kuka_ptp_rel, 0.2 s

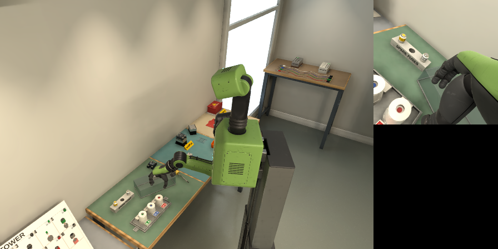R joints -15 11 126 -72 22, 405 -213 120, 6 4 -100, 97 -25 5, 58, tips 15 12 125, 24 85 126, 7 85 125, -10 40 66. Torso joints 874. Base. Camera 159 895 1219, 8 -84 -53, -99 -10 2

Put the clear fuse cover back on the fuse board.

PTP_REL {A1 -0.75, A2 3.98, A3 -0.30, A4 1.62, A5 10.28}
GRIP(38.3)
SET_thumb({thumb_x 0.0, thumb_y 5.0, thumb_z 0.0})
SET_index({index_x 0.0, index_y -8.1, index_z 0.0})
SET_middle({middle_x 0.0, middle_y -8.2, middle_z 0.0})
